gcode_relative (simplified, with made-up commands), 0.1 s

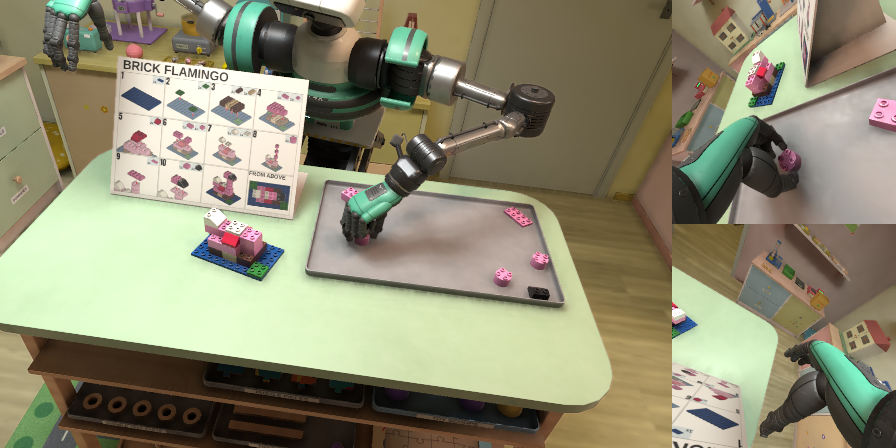R 497 -360 1106, 0 0 -100, 100 0 0, 96, tips 15 -12 123, 21 106 124, 4 106 125, -13 107 122, -28 104 102. L 494 221 824, 0 1 -100, -53 85 1, 23, tips 15 -20 124, 15 -72 126, 6 -43 74, -9 -40 66, -22 -39 60. Base. Camera 1286 357 1499, -75 -18 -63, -29 95 7

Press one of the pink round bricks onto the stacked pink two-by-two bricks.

T2 G91 G1 X0.0 Y0.0 Z0.0 A0.0 B0.0 C0.0 S16.6
T2 M100 (thumb) 0.0 -1.3 0.0
T2 M100 (index) 0.0 2.0 0.0
